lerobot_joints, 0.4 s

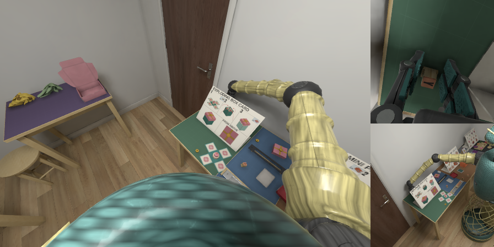R joints 89 30 52 56 -67 -59 154, 940 -354 32, 0 0 -100, -70 71 0, 39. Torso joints 778. Base. Camera 126 0 820, 62 1 -78, 2 -100 0
{"j1.pos": 89.5, "j2.pos": 30.4, "j3.pos": 52.3, "j4.pos": 56.0, "j5.pos": -66.6, "j6.pos": -58.9, "j7.pos": 154.3, "grip.pos": 34, "t1.pos": 777.8, "forward.pos": 0.0, "left.pos": 0.0, "turn_left.pos": 0.0}

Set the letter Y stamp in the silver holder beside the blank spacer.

{"j1.pos": 89.5, "j2.pos": 30.4, "j3.pos": 52.2, "j4.pos": 56.1, "j5.pos": -66.6, "j6.pos": -58.9, "j7.pos": 154.4, "grip.pos": 15, "t1.pos": 777.8, "forward.pos": 0.0, "left.pos": 0.0, "turn_left.pos": 0.0}
